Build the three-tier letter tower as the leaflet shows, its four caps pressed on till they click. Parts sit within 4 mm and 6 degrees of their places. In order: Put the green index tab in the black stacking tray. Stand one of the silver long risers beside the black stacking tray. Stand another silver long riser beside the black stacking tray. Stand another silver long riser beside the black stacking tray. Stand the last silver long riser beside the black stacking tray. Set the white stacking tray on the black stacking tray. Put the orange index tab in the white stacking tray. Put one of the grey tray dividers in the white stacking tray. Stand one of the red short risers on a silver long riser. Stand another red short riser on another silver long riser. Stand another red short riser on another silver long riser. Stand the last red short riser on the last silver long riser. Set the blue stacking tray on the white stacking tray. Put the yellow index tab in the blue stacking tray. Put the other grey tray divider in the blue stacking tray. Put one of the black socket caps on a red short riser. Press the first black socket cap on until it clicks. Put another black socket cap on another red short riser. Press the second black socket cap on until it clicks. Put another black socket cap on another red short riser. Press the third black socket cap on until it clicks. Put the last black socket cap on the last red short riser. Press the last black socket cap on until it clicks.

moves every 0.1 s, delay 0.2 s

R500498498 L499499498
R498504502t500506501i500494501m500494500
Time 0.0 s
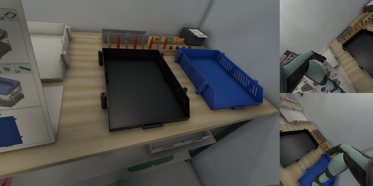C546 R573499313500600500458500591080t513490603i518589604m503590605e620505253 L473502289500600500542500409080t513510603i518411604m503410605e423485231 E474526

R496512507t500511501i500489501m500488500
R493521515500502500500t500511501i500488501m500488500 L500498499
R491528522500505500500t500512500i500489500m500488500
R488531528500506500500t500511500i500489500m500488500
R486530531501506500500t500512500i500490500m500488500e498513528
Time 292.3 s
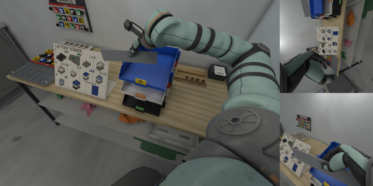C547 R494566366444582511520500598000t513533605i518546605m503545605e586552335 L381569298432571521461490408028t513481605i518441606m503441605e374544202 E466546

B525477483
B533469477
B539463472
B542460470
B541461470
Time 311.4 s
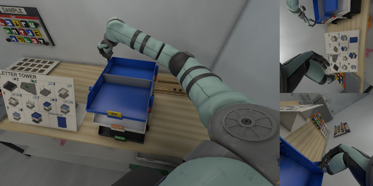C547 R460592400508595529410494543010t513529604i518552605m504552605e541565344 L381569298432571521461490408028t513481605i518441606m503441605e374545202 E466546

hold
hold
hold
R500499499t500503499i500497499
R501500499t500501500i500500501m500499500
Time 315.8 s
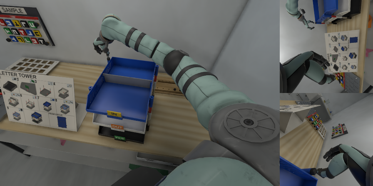C547 R455588402507595532410492543033t514516604i518562605m503562605e535563344 L381569298432571521461490408028t513481605i518441606m503441605e374545202 E466546

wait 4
R502498499
hold
hold
hold
R505488499
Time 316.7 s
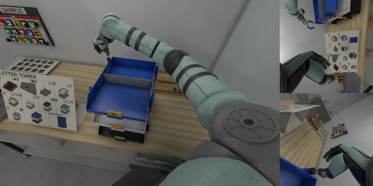C547 R455587402507595532410492543033t513517604i518562605m503562605e536563344 L381569298432571521461490408028t513481605i518441606m503441605e374545202 E466546

R511477499500502500500
R526474500500504500500
R542475501499506500500
R551480502499508500500
R554485503499508499500
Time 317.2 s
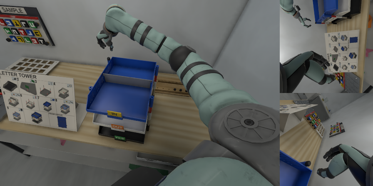C547 R466578403509595531413492548033t513517604i518562605m503562605e545559345 L381569298433571521461490408028t513481605i518441606m503441605e374544202 E466546

R554492502498508499500
R554497502498508500500
R554503502499508499500
R553508502499508499500
R552514502498508500500
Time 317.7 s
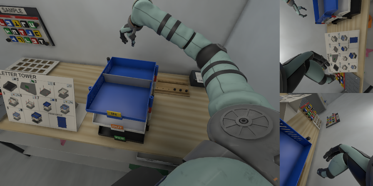C547 R495575404514595528421494561033t513517604i518562605m503562605e567557342 L380569298432571521461490408028t513481605i518441606m503441605e374545202 E466546

R551519502498508500500
R548523502498508499500
R546526501499508499500
R543530501499508500500
R541533501499508500500
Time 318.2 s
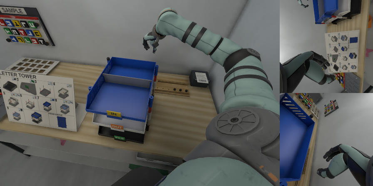C547 R524588406518596523432495573033t513517604i518562605m503562605e587557334 L380569299432571521461490408028t513481605i518441606m503441605e373545202 E466546

R538535501499508499500
R536537501499507499500
R534540501499507500500
R533541501499508500500
R530542501499508500500
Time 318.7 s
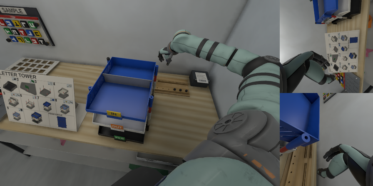C547 R542607407521596519442497581033t513517604i518562605m503562605e597559326 L380569299432571521461490408028t513481605i518441606m503441605e373545202 E466546

R528543500499508500500
R526545500499508500500
R525546500499508500500
R524546501500508500500
R521544501500507500500
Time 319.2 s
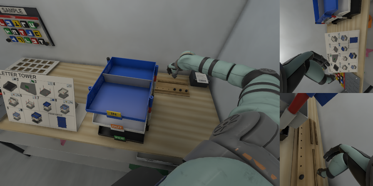C547 R558633408523597513455499589033t513517604i518562605m503562605e598570323 L380569299432571521461490408028t513481605i518441606m503441605e373545202 E466546

R516536499500506499500
R511525499500504499500
R505512499500502500500
hold
hold
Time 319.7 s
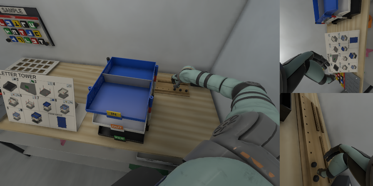C547 R566650408524597509463500593033t513517604i518562605m503562605e595579322 L380569299432571520461489408028t513481605i518441606m503441605e373545202 E466546

hold
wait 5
R499497499
hold
hold
hold
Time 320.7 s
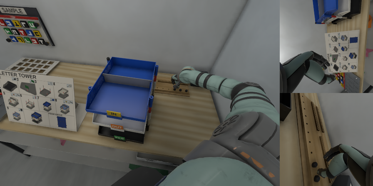C547 R565650408524597510464500593033t513517604i518562605m503562605e595580322 L380569299432571521461489408028t513481605i518441606m503441605e373545202 E466546

R500506499t500505500i500495500m500495500
R500513499t500511500i500489500m500489500
R500515499t500503500i500498500m500499500
R500514498t501507499i499496499m500498499
R500510498500500499500t500502500i500496500m500496500
R500506498t500503500i500496500m500496500
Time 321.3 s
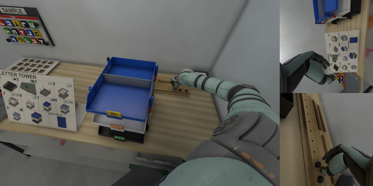C547 R565656409524597510464500593020t513523604i518556605m503556605e592584322 L380569299432571520461489408028t513481605i518441606m503441605e373545202 E466546

Rt500502500i500497500m500496500
R500499499i500500499m500501499
Rt500505499i500498499m500501500
Rt500502499i500499500
Rt500503499i500498500m500499500
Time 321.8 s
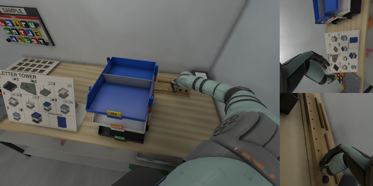C547 R565659408525596509464500593014t513526604i518552605m503553605e591585322 L380569299432571521461490408028t513481605i518441606m503441605e373545202 E466546

hold
hold
R500495499
R500490499
R500486499
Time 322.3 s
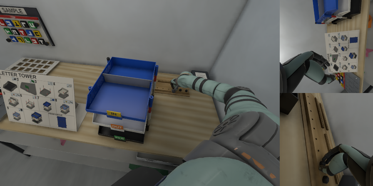C547 R565658408525596509464500593013t513527604i518552605m503552605e591585322 L380569299432571520461489408028t513481605i518441606m503441605e373545202 E466546

R500484499
R498479499e505486503
R495473500t501502500
R490463500
R486455501
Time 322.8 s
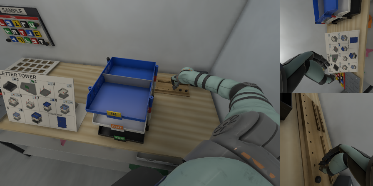C547 R564649409525596510464500593013t513527604i518552605m503552605e594578322 L380569299432571521461489408028t513481605i518441606m503441605e373545202 E466546

R483450500500498500500
R482449499500497500500t500503499
R482450497499496500500i500497499m500499500
R481451496499495501500t500504499
R479452495500495501500t501504499i499496499
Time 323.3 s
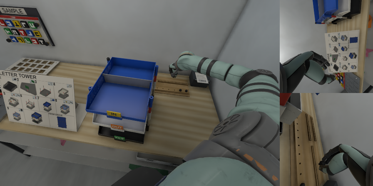C547 R555623409524596511460500592012t513527604i518552605m503552605e597565325 L380569299432571520461489408028t513481605i518441606m503441605e373545202 E466546

R477453492500495500500t501505499m500499500
R475455489500495500500
R473457486500495500500i500495499
R470461481500495500500t501505499
R469466476499496501500
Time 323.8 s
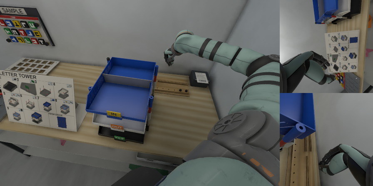C547 R542599404523596513451500587011t513528604i517552605m503551605e597555326 L380569299432571520461489408028t513481605i518441606m503441605e373545202 E466546

R468475471499496501500
R469483467500496500500
R477492470500497500500
R485498477
R493500487
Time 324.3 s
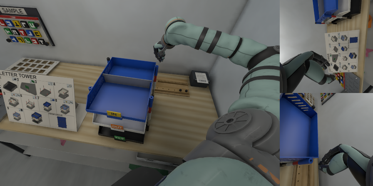C547 R527588390522596515445499584011t513528604i518552605m503551605e595550328 L380569299432571520461489408028t513481605i518441606m503441605e373545202 E466546

R498500495
Rm500499500
Rt501504499i500496499
R500498499500499500500
hold
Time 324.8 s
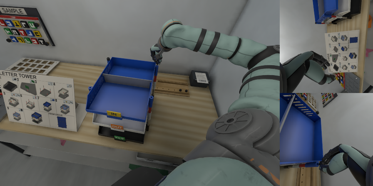C547 R525588387522597515445500583011t513527604i518552605m503551605e595550328 L380569299432571520461489408028t513481605i518441606m503441605e373545202 E466546

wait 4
R501499499
hold
hold
hold
R500500498
R500502498501500501500
R500502499
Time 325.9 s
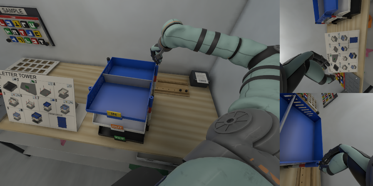C547 R525589387522597515444500583011t513527604i518552605m503551605e595550328 L380569299432571521461490408028t513481605i518441606m503441605e373545202 E466546

R500501499
hold
hold
hold
hold
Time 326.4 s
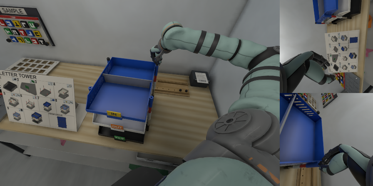C547 R524590387521597515444499583011t513527604i518552605m503551605e595551328 L380569299432571521461490408028t513481605i518441606m503441605e373545202 E466546

hold
R500498499501500501500
R500498500
R501499500
R501501501501500500500
R501501501
R501501500
R501501499501500501500
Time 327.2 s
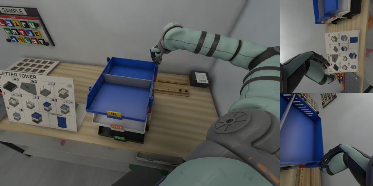C547 R525591388520597517444497583011t513527604i518552606m503551605e595551328 L380569299432571521461490408028t513481605i518441606m503441605e373545202 E466546

R500501498502500502500
R501502498503500502500
R501502497502500502500
hold
hold
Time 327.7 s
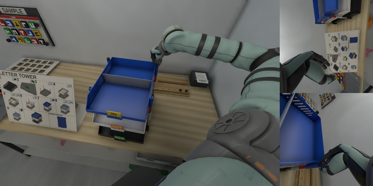C547 R525592388518596520444493583011t513527604i518552606m503551605e597552326 L380569299432571521461490408028t513481605i518441606m503441605e373545202 E466546

hold
R500499499t500502500i500498500
R500500499t500501500i500500501
Rt500499500i500501500m500501500
Rt500498500i500502499m500502500
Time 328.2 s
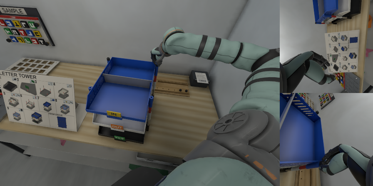C547 R525593387517597520444493583012t513527604i518552606m503551605e597552326 L380569299432571520461489408028t513481605i518441606m503441605e373545202 E466546

R500495499t500497500i500502499m500503500
R499491500t500497500i500503500m500504500
R498489503t500492500i500508500m500509500
R496489505
R494492507
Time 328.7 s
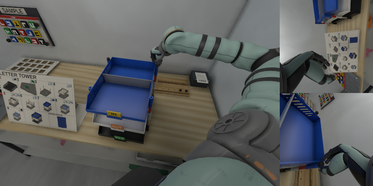C547 R524591388517597520444493583019t513524605i518555606m503555605e596551327 L380569299432571521461490408028t513481605i518441606m503441605e373545202 E466546

R494496508501500500500t500497500
R496500506m500501500
R498502503
R500503500
R501504499
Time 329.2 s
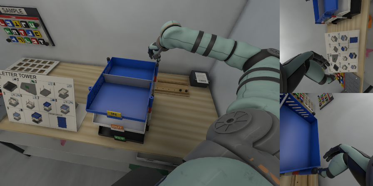C547 R522589392517596520444492583032t512517605i518562605m503562605e593554329 L380569299432571520461489408028t513481605i518441606m503441605e373545202 E466546

R501503499
R501503499
R501504500
R501504501t502499500
R501504501
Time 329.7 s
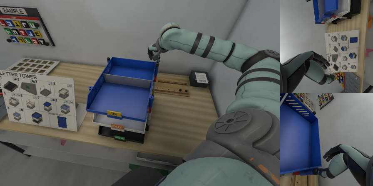C547 R522590392517596521444492583032t511517604i518562605m503562605e593555330 L380569299432571521461490408028t513481605i518441606m503441605e373545203 E466546

hold
R501503500t503498501
R501502500
R501501500t504498501
hold
R501500499t504498501
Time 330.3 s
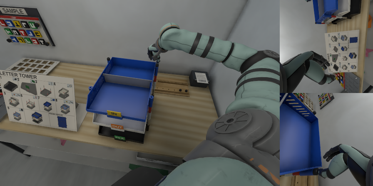C547 R521590393517596520444493583032t511517604i518562605m503562605e593555330 L380569299432571521461490408028t513481605i518441606m503441605e373545203 E466546

hold
Rt504498501
R501500498
R501499498
Rt504498500
R500499499
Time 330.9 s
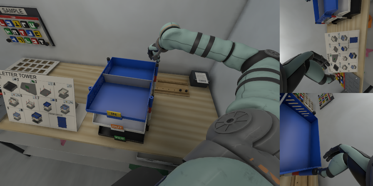C547 R522590392517596520444492583032t513517605i518562605m503562605e593554330 L380569299432571521461490408028t513481605i518441606m503441605e373545202 E466546

hold
R499498498
Rt502499500
R500496498t499500500
R501494499t497501500
R501493499
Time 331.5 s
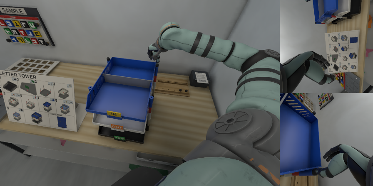C547 R521590392517596520444492583034t516515605i518562605m503562605e593554330 L380569299432571521461490408028t513481605i518441606m503441605e373545202 E466546

R501493499
hold
hold
hold
R505490501
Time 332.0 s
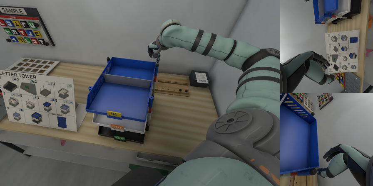C547 R522588392517596520444492583033t513516605i518562605m503562605e593553330 L380569299432571521461490408028t513481605i518441606m503441605e373545202 E466546

R512484505
R526494512
R538508518500501500500
R543517519499505500500
R542522518499509499500
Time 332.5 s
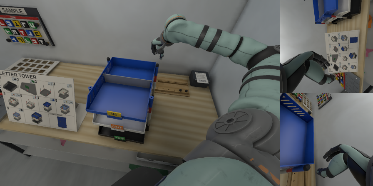C547 R530586396517596520445492583033t513516605i518562605m503562605e598549326 L380569299432571521461490408028t513481605i518441606m503441605e374545202 E466546

R540526517499511499500
R538529515499512499500
R536532512499513499500
R535534509499513498500
R534535507498512498500
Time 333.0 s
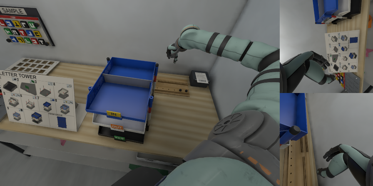C547 R552600406521597514460495592033t513516605i518562605m503562605e600552323 L380569299432571521461490408028t513481605i518441606m503441605e373545202 E466546

R532537505498512499500
R531539503499513499500
R529540500499512499500
R527542497499509500500
R526544495500505500500
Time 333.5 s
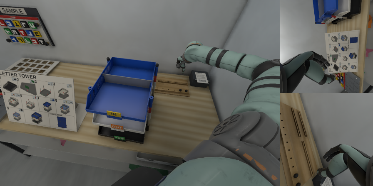C547 R570621410525597505483499599033t513516605i518562605m503562605e600562323 L380569299432571521461490408028t513481605i518441606m503441605e373545202 E466546

R524544491500502499500
R522542489
R517534490
R510524491
R505512494
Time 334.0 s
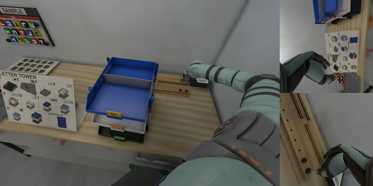C547 R584645406525597502490501599033t513516605i518562605m503562605e600573319 L380569299432571521461489408028t513481605i518441606m503441605e373545202 E466546

hold
hold
hold
hold
hold
hold
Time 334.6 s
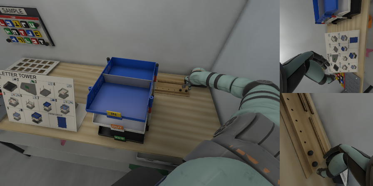C547 R585650405526597502490500599033t513516605i518562605m503562605e600574319 L380569299432571520461489408028t513481605i518441606m503441605e373545202 E466546

hold
hold
R499498499
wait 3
R500505499t500507500i499494500m500495500
R500512499t500511500i499489500m500489500
R500515499t500505499i500497500m500499500
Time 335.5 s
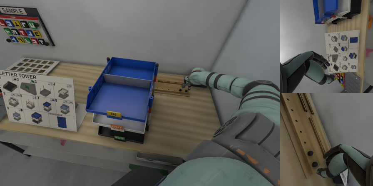C547 R585652405526597502490501599030t513518605i518561605m503561605e600575319 L380569299432571521461489408028t513481605i518441606m503441605e373545202 E466546

R499514498i500498500m500499500
R500509498t500503500i500497500m500496500
R500505499t500503499i500496499m500497499
Rt499500500i500497500m500498500
Rt499500500i500499500
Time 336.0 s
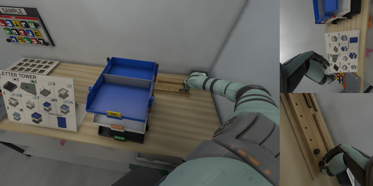C547 R585659405525597502490500599015t513526604i518553605m503554605e597580319 L380569299432571520461489408028t513481605i518441606m503441605e373545202 E466546

Rt500504499i500497499m500498500
hold
Rt501503499
hold
Rt500502500
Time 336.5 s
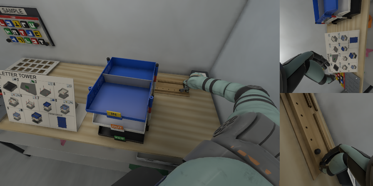C547 R585659405526597502490500599012t513527604i518551605m503552605e597581319 L380569299432571520461489408028t513481605i518441606m503441605e373545202 E466546

hold
hold
hold
R500495499
R500490499
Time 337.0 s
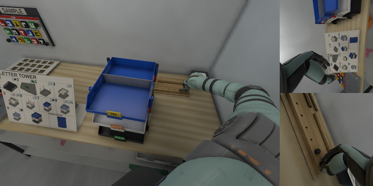C547 R585659405526597502490500599012t512526604i518551605m503552605e597581319 L380569299432571521461489408028t513481605i518441606m503441605e373545202 E466546

R500486498
R500483499t501503499
R497479501500498500500
R493473504500496500500
R487464508500493500500i500497500
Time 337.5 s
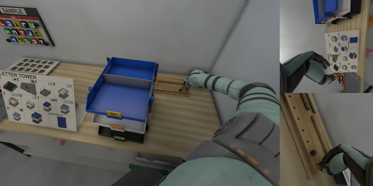C547 R585651406526597503488500599012t513527604i518551605m503552605e599576319 L380569299432571520461489408028t513481605i518441606m503441605e373545202 E466546

R483455510500489500500
R479452510500488501500t500503499
R476452508500488501500t500504499i500496499m500499500
R474452506500488500500t500505499
R472454504500488500500i499495498
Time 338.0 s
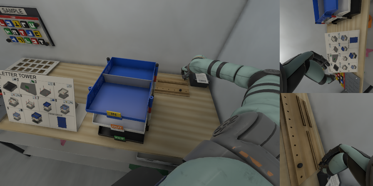C547 R575629411525597508470500595011t513527604i518551606m503552605e601563322 L380569299432571520461489408028t513481605i518441606m503441605e373545202 E466546

R470455502500488500500t501505499m500499499
R469456500500489500500m500498499
R466458497500488501500i500496499
R464460495500488501500m500499500
R462463492500488500500
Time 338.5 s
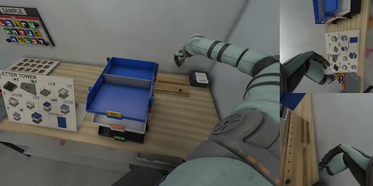C547 R558606412522597513449500586010t512528604i517550605m503551604e599554324 L380569299432571520461489408028t513481605i518441606m503441605e373545202 E466546

R460465489500488500500
R459468487500488500500
R458470485499488500500
R457473483500488501500
R456476481500488501500
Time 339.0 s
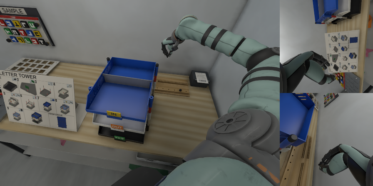C547 R536588407519596518431500572010t513528604i518550605m503551605e593552329 L380569299432571520461489408028t513481605i518441606m503441605e373545202 E466546

R456478479500489500500
R456481477500488500500
R456484475500488501500
R456486474500488501500
R456489472500488500500
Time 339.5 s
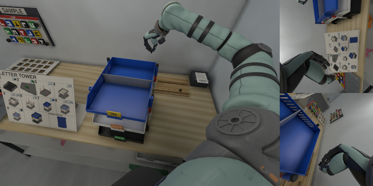C547 R512577396514596522417500555010t513528604i518550605m503551605e585552335 L380569299432571520461489408028t513481605i518441606m503441605e373545202 E466546

R456492471499488500500
R456494470499488501500
R457497470500488501500
R458500468500488500500
R459502467500488500500
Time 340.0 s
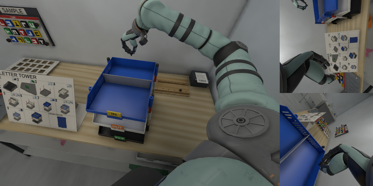C547 R487574380509597524406500535010t513528604i518550605m503551605e572554341 L380569299432571520461489408028t513481605i518441606m503441605e373545202 E466546

R460504466500488501500
R462507466500488501500
R463511465500488501500
R464513465500488501500
R467517465500488500500
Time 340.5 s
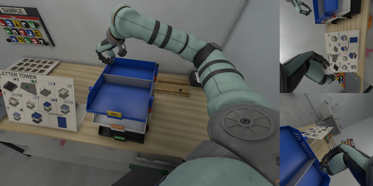C547 R465578362504596526401500513010t513528604i518550605m503551605e556558345 L380569299432571520461489408028t513481605i518441606m503441605e374545202 E466546

R471519466500489500500
R477516472500491501500e479517498
R485512480499493501500e485515497
R494507489
R499501496500499500500
